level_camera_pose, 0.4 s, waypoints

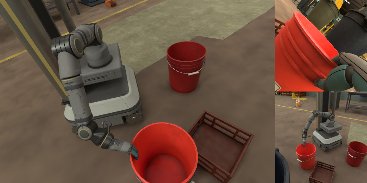R -110 635 263, 34 93 -14, 86 -36 -36, 0, tips 12 38 103, 17 46 104, 4 50 104. Camera 886, -10 71 70, 99 15 0
R472659316534593486586464464000t500500500i500500500m500500500

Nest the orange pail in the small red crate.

R472644316534593485585463464000t507532478i499481490m500489495
